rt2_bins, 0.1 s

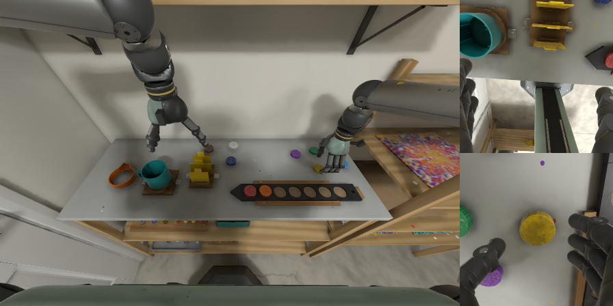R 553 -402 54, 0 0 -100, -100 0 0, 68, tips 0 -43 145, 23 42 147, 0 42 146, -23 42 147. L 462 150 256, 0 0 -100, 0 -100 0, 126, tips 0 76 145, 23 -74 147, 0 -74 147, -23 -74 147. Base. Camera 134 -1 567, 68 0 -74, 0 -100 0

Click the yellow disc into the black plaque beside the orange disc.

0 128 128 125 128 128 128 121 128 129 128 128 126 128 128 126 128 128 127 127 128 128 128 128 128 128 0 128 128 128 128 128 128 128 128 128 128 128 128 128 128 128
